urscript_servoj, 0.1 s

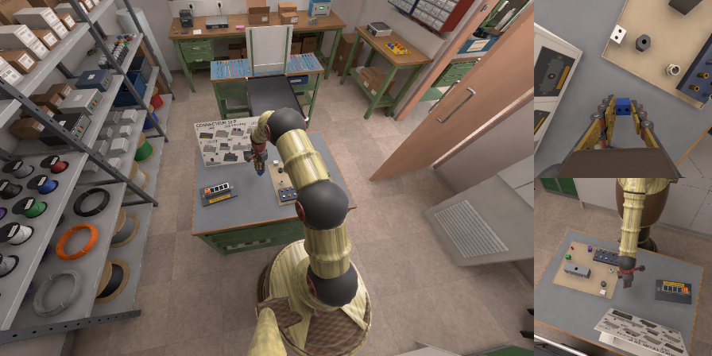R joints -7 41 30 71 -1 38 67, 690 75 103, 0 -1 -100, -86 -51 1, 29. Torso joints 411. Base. Camera 49 178 1028, 52 -12 -85, -22 -98 0
servoj([-0.1165, 0.7138, 0.5212, 1.2438, -0.0163, 0.6614, 1.1682])
rq_move(199)
set_torso([0.411])
set_base([0.000, 0.000, 0.0000])

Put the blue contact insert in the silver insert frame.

servoj([-0.2173, 0.7078, 0.5181, 1.2455, 0.0025, 0.6758, 1.3326])
rq_move(216)
set_base([0.000, 0.000, 0.0001])
